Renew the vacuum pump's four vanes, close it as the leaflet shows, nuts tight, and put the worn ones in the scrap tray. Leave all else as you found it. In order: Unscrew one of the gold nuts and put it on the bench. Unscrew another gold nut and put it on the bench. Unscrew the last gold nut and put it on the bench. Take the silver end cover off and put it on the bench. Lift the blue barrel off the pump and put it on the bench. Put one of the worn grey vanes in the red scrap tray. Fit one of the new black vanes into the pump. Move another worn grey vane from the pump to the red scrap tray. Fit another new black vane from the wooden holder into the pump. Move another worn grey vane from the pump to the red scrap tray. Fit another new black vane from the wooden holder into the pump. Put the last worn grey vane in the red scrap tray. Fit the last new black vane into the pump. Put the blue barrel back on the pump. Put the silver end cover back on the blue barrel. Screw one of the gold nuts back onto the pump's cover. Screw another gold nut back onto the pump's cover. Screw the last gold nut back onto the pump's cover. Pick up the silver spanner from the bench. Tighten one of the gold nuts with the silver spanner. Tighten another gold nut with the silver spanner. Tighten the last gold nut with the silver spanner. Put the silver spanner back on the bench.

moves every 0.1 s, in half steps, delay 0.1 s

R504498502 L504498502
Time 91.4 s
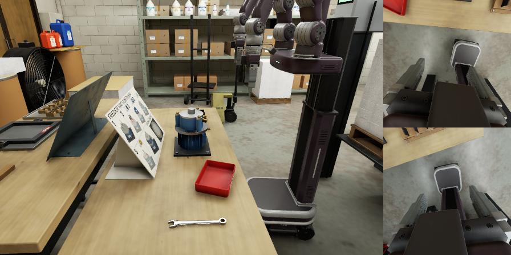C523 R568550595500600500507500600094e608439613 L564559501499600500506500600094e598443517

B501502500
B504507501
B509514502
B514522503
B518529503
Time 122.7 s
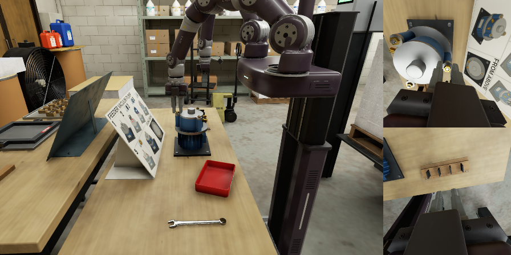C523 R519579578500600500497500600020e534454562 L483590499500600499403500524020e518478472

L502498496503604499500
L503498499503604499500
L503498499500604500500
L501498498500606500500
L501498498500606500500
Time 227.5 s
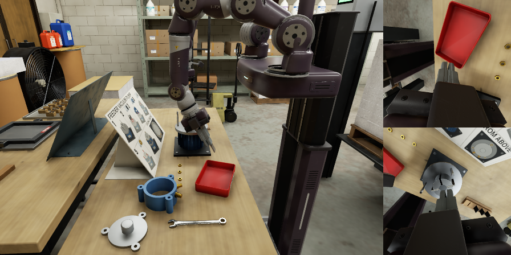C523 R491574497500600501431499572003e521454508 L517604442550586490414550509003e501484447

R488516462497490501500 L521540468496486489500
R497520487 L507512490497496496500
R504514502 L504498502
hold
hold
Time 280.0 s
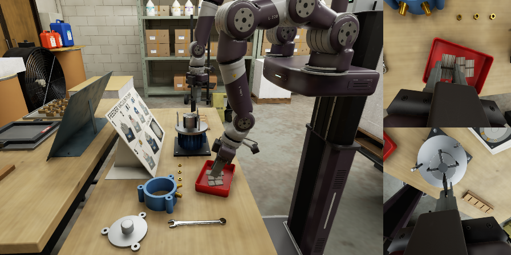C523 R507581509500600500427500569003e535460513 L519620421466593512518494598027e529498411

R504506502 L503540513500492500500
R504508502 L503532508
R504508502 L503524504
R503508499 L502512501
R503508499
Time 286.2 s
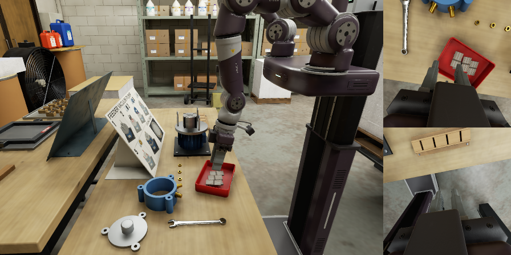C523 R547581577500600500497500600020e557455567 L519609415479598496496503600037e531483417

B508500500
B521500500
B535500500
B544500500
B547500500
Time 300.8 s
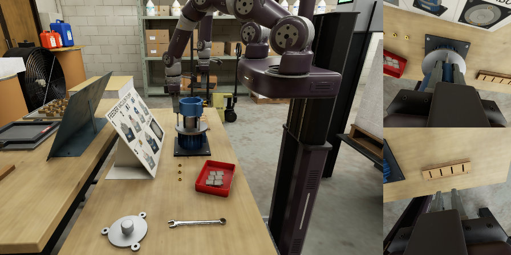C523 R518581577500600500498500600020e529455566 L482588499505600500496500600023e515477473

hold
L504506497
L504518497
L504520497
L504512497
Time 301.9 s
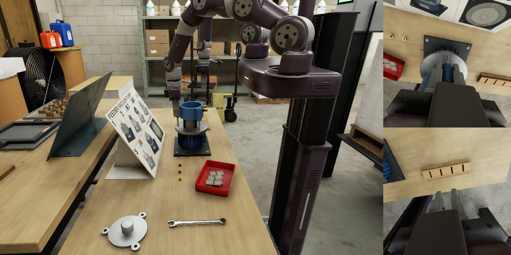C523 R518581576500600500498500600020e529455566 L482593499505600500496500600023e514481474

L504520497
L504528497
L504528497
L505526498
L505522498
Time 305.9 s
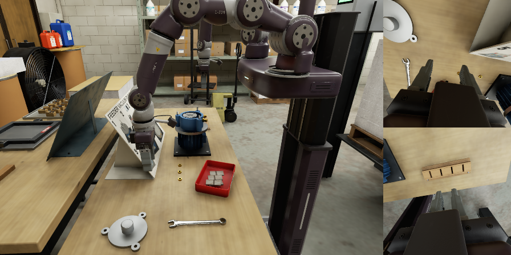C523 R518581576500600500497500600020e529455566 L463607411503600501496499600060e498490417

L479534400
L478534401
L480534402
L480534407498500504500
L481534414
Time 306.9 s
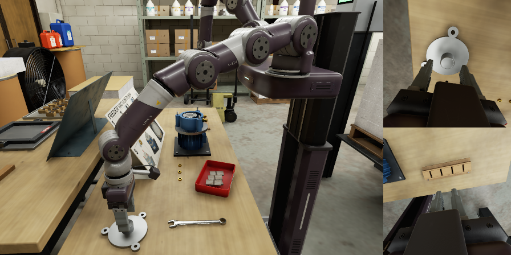C523 R518580576500600500498500600020e529455566 L455624371501600500496500600060e504525395

hold
hold
hold
hold
L499498502
hold
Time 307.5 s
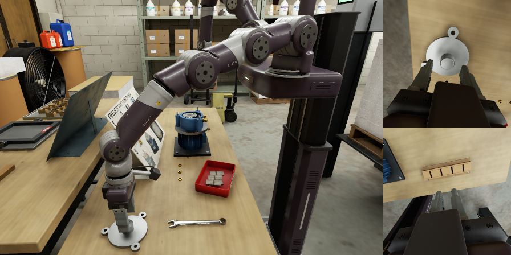C523 R518581576500600500498500600020e529455566 L455624371501600500496500600060e504525395

hold
L502500501
hold
hold
B505505500
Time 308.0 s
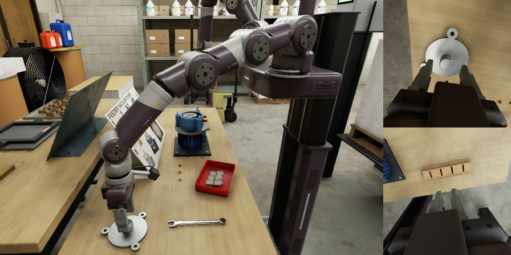C523 R518581576500600500498500600020e529455566 L454624371501600500496500600060e504526396

B513512500
B515515500
B510510500
hold
hold
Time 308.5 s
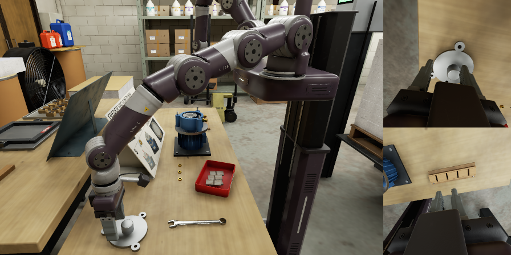C523 R512580570500600500497500600020e524455560 L448626365501600500496500600060e499526391

hold
hold
hold
hold
hold
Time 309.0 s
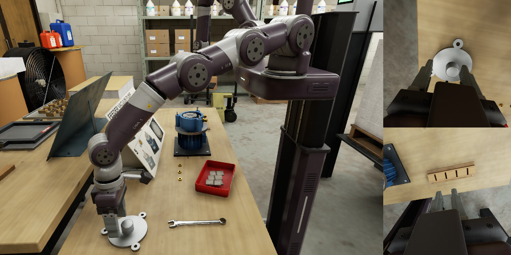C523 R513581571500600500498500600020e524455561 L449624366501600500496500600060e499526391

hold
hold
L512498511
L521502520
L524500523
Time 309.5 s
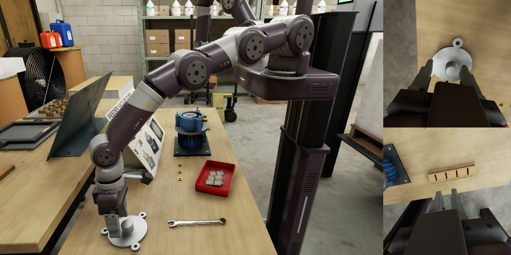C523 R513581571500600500498500600020e524455561 L451625367500600500496500600060e499524391

L524502523
L515516514
L507530504
L503530499
L503524499
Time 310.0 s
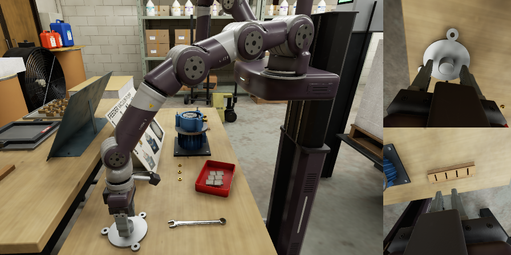C523 R513581571500600500498500600020e524455561 L454630371501600500496500600060e499524392

hold
L502502501
hold
L503498499500500500460
L501498498500500500460
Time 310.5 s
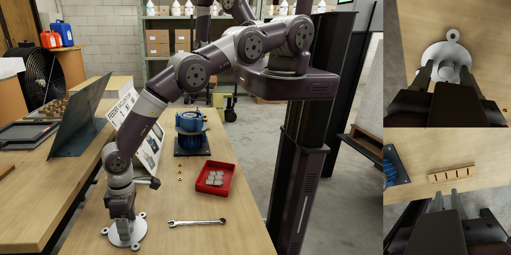C523 R513581571500600500498500600020e524455561 L454632371501600500496500600060e499526392

L500498500500500500460
L502498501
hold
hold
L503498499500500500460
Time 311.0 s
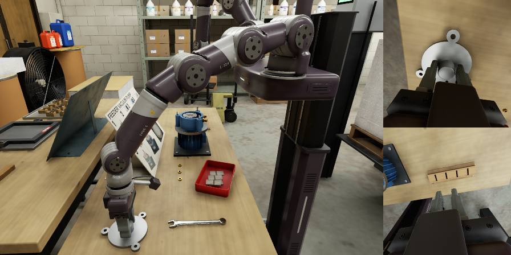C523 R513581571500600500498500600020e524455561 L454632371501600500496500600033e499526392

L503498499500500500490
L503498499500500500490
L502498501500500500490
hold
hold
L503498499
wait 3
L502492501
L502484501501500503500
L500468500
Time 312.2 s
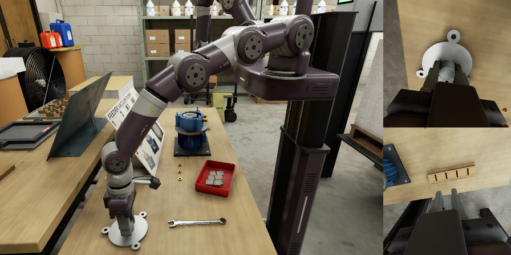C523 R513581571500600500498500600020e524455561 L454631371500600500496500600033e499524392

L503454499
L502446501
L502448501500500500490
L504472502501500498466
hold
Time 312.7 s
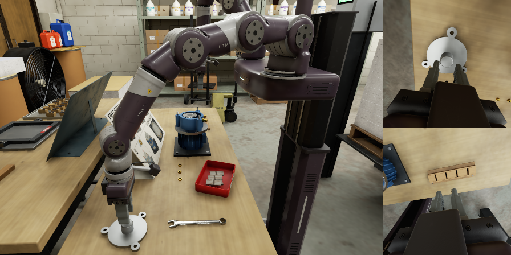C523 R513581571500600500498500600020e524455561 L454620371499600500496500600026e497512391

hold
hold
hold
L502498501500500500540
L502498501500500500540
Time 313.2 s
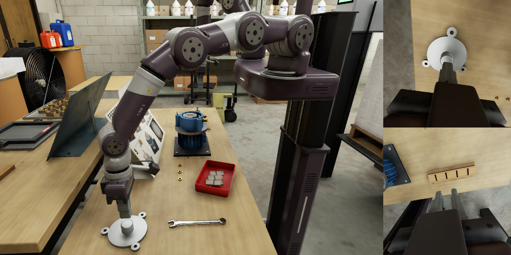C523 R513581571500600500498500600020e524455561 L454620371500600500496500600003e497512391

L503498499500500500540
L503498499500500500526
hold
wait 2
L502502501
L502508501
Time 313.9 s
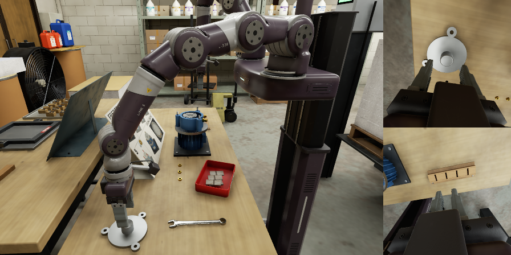C523 R513581571500600500498500600020e524455561 L454620371500600500496500600060e497512391

L503508499
hold
hold
L502502501
L500514500
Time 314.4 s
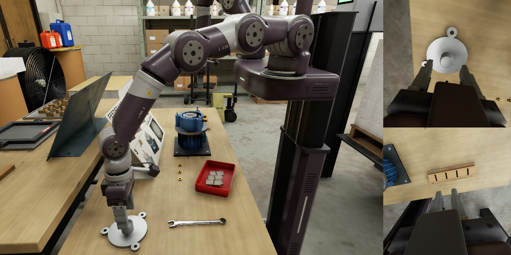C523 R513581571500600500498500600020e524455561 L454622371500600500496500600060e497514391

L498528499
L499536497
L501536498
L503528499
L504520502
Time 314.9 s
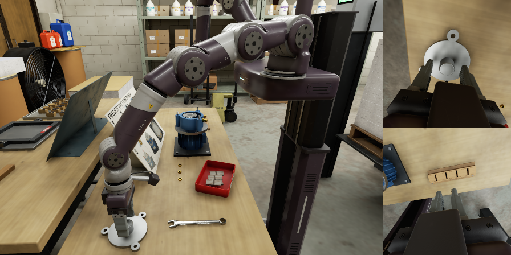C523 R513581571500600500498500600020e524455561 L454629371501600500496500600060e499524392

L502510501
hold
hold
L502498501499500502460
L502498501500500500460
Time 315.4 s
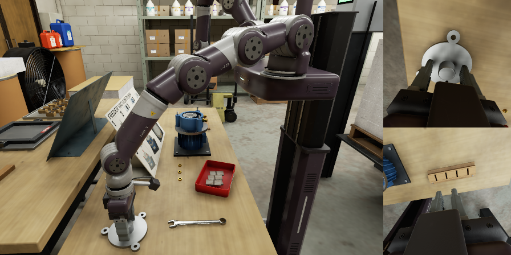C523 R513581571500600500498500600020e524455561 L454632371500600500496500600060e499527392

L503498499500500500461
hold
hold
hold
L502492501
L502484501
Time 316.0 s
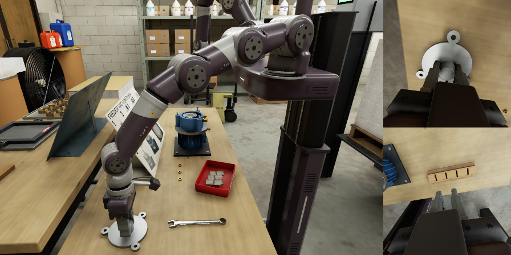C523 R513581571500600500498500600020e524455561 L454632371500600500496500600033e499527392

L500468500
L503454499
L503446499
L502450501
L502468501
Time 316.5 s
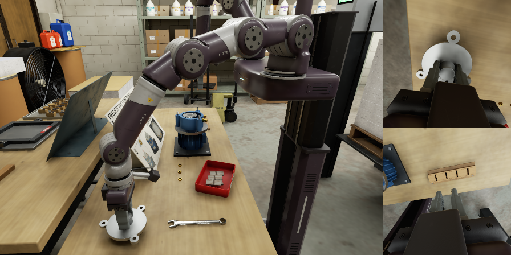C523 R513581571500600500498500600020e524455561 L454624371500600500496500600033e498516391

hold
hold
hold
B497497500
B491491500
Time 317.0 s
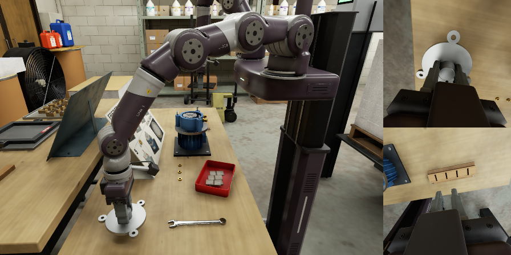C523 R513581571500600500498500600020e524455561 L454620371500600500496500600033e497513391

B486486500
L506490505 B487487500
hold
hold
hold
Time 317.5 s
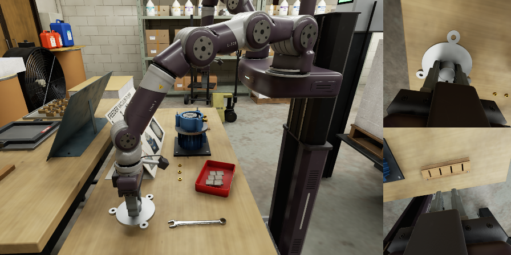C523 R519581578499600499498501600020e529455566 L460619377499600499496501600033e502513396

hold
hold
hold
hold
hold
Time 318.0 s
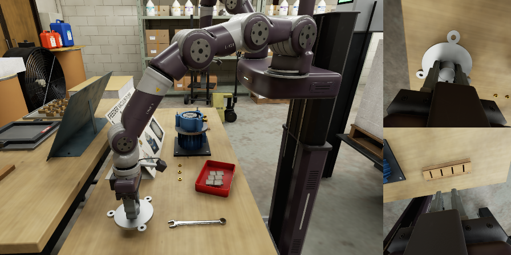C523 R518580576500600500497500600020e529455566 L458620376500600500496500600033e502513396

hold
hold
L504470509
L511442523
L522438554
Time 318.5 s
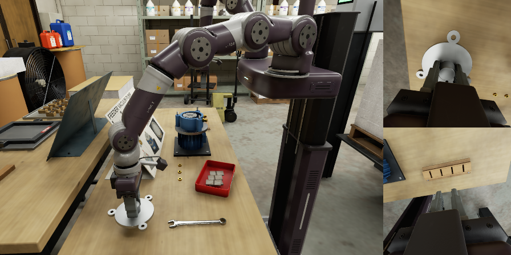C523 R518581576500600500498500600020e529455566 L458619376500600500496500600033e502510397

L532450583
L533456598
L533458598
L534458596
L534458596
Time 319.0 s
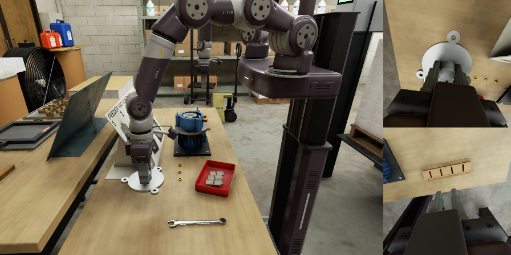C523 R518581576500600500498500600020e529455566 L465605397499600499496501600033e501489408

L535458599
L536458597
L534458596
L534458596
L534460596
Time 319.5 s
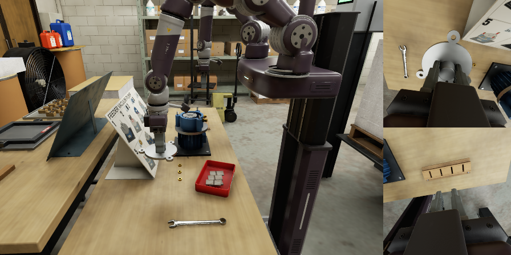C523 R518581576500600500498500600020e529455566 L474594424499600500496500600033e504474426

L534460596
L534458596
L534460596
L534466596
L533474598
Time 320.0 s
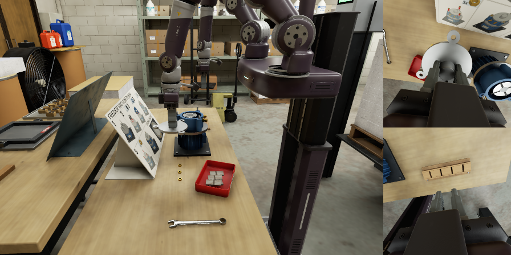C523 R518581577500600500498500600020e529455566 L483584451499600500496500600033e512464444

L534484600501502498500
L534492600
L536498601
L535498603
L536498601
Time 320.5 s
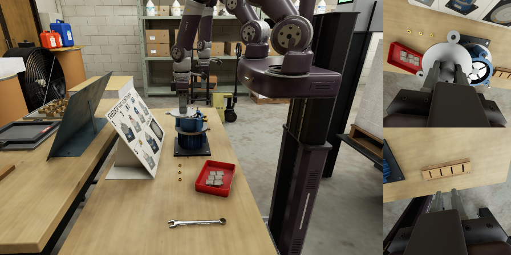C523 R518581577500600500498500600020e529455566 L492581482500600499497501600033e522463466

L534498596502500501500
L526506569
L515512537
L507508513
hold
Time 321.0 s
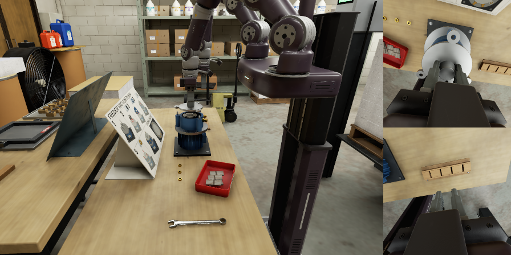C523 R518581577500600500498500600020e529455565 L499582500500600500497500600033e526466475

L503498499
hold
hold
hold
L503500495
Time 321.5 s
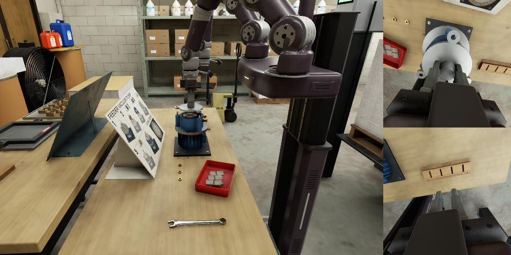C523 R518581577500600500498500600020e529455565 L499583501500600500497500600033e526467475

L504504493
L504504493
L504504493501500503500
L504506496
L503508499
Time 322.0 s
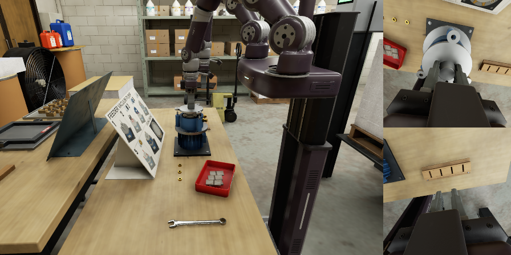C523 R518581577500600500498500600020e529455565 L499585500499600500497500600033e525467475

L501508498
L502508496
hold
L503498499
hold
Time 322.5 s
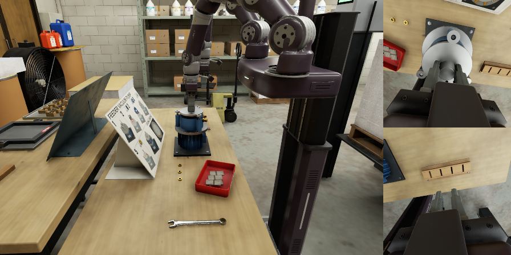C523 R518581577500600500498500600020e529455565 L499587500499600500497500600033e525469476

hold
L504504497
L502512496
L501514498
L503512499
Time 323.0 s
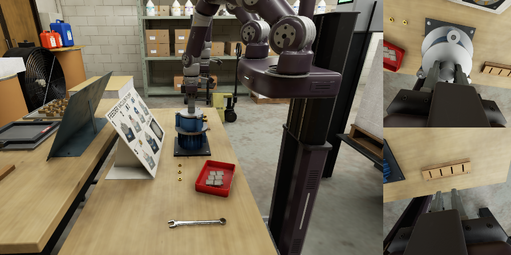C523 R518581577500600500498500600020e529455565 L499590500499600500497500600033e524471476

hold
hold
hold
hold
L501502498500500500520
hold
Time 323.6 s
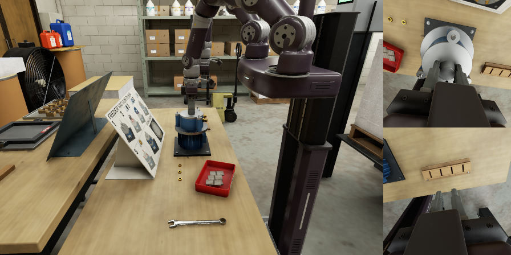C523 R518581577500600500498500600020e529455566 L499591500499600500497500600033e524472477

hold
hold
L502496496
L502480496
L503464499
L503456499
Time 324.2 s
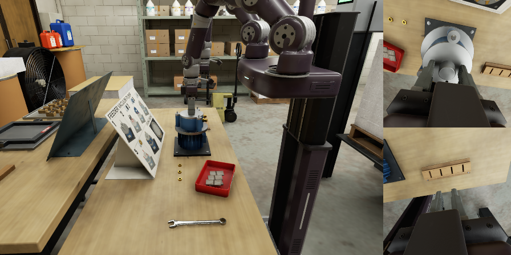C523 R518581577500600500498500600020e529455565 L499589500499600500497500600053e524471476

L501458489500500500473
L489474456
L479490418
L474498401
L473502399
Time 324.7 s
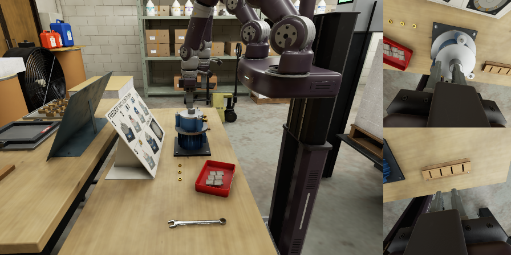C523 R518581577500600500498500600020e529455565 L496581491499600501497499600026e524463469

L475512407498500499500
L480528420
L485556441
L490582457
L493594465
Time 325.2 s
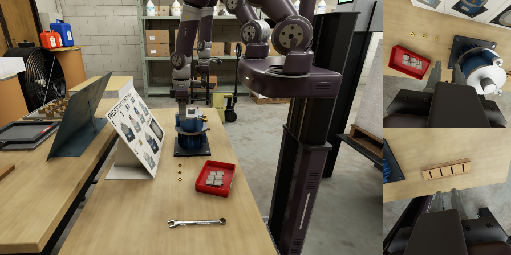C523 R518581577500600500498500600020e529455566 L490588468500600501497499600026e515467457

L492598467
L493598465500498500500
L494596468
L495590470499500502500
L497580476
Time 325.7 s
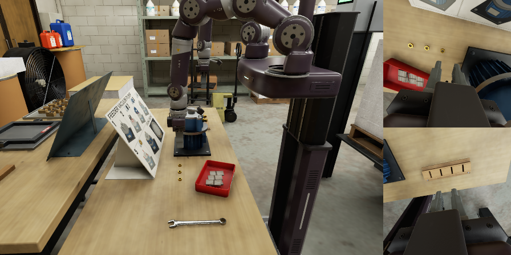C523 R518581577500600500497500600020e529455566 L487615459501600500496500600026e504491453

L500556487
L503532495
L502516496
hold
hold
